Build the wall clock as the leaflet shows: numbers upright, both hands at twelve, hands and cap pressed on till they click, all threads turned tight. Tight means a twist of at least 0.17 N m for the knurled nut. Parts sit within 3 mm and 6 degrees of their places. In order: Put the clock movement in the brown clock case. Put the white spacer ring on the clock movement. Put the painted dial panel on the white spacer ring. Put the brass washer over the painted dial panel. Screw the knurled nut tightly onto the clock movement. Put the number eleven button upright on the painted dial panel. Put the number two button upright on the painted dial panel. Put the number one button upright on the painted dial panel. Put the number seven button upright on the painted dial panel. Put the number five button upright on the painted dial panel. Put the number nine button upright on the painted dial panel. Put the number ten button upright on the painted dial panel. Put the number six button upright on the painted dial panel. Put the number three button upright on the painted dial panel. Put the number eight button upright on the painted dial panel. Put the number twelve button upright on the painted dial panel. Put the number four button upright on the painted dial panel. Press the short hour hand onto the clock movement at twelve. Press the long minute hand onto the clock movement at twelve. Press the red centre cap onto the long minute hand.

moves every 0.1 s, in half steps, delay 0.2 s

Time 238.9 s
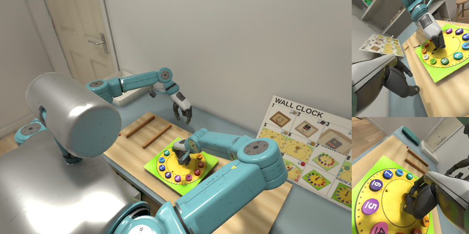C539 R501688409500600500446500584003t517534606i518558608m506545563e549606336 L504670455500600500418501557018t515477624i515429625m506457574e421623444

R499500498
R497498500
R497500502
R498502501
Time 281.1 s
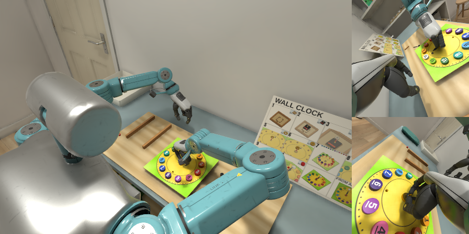C539 R502688409500600500446500584002t517534606i519558608m506545563e551611333 L504670455500600500418501557018t515477624i515429625m506457574e421623444

Rt502506498i501491495
R498508497
R495506496
R493506498
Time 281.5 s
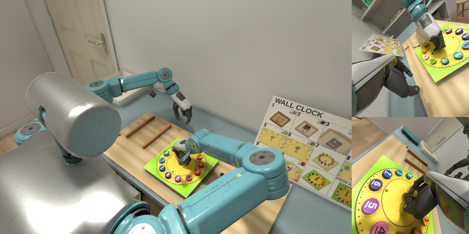C539 R501688409500600500446500584002t517534606i519558608m506545563e551612333 L504670455500600500418501557018t515477624i515429625m506457574e421623444

R493504498
R496502498
R499504498
R499506498
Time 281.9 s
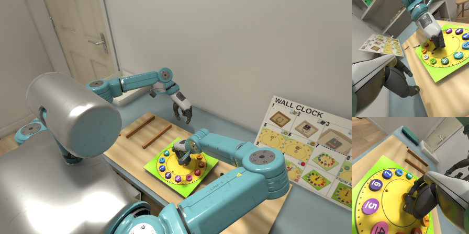C539 R501688409500600500446500584002t517534606i518558608m506545563e551612334 L504670455500600500418501557018t515477624i515429625m506457574e421623444

hold
R499508498
hold
R496506501
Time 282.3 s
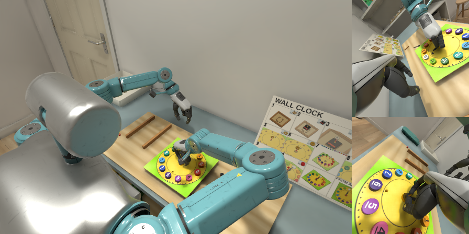C539 R501688409500600500446500584002t518534606i519558608m506545563e551612333 L504670455500600500418501557018t515477624i515429625m506457574e421623444

R494504502
hold
R494502502
R497502502
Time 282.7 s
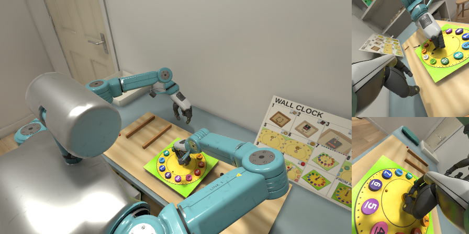C539 R501688409500600500446500584003t518533606i519557608m506545563e551612334 L504670455500600500418501557018t515477624i515429625m506457574e421623444

R500504500
R500506500
hold
R500508500
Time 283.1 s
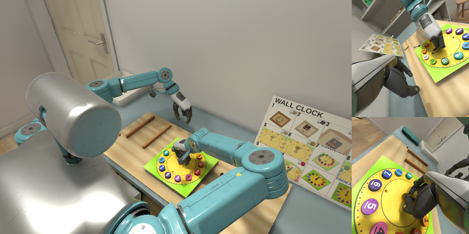C539 R501688409500600500446500584003t518533607i519557608m506545563e551612334 L504670455500600500418501557018t515477624i515429625m506457574e421623444

R498506501
R498504504
R499504506
R501502504
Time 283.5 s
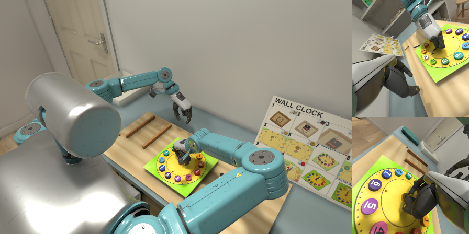C539 R501688409500600500446500584003t518533607i519557607m506545563e551612334 L504670455500600500418501557018t515477624i515429625m506457574e421623444

R500500503
R500502500
R500504500
R500506500
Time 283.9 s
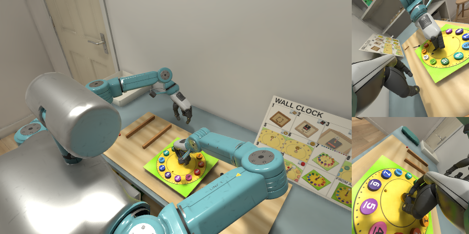C539 R501688410500600499446501584003t519533607i519556607m506545563e551612334 L504670455500600500418501557018t515477624i515429625m506457574e421623444

hold
hold
R502504503
R505504504
R504504502t500508496i501494497
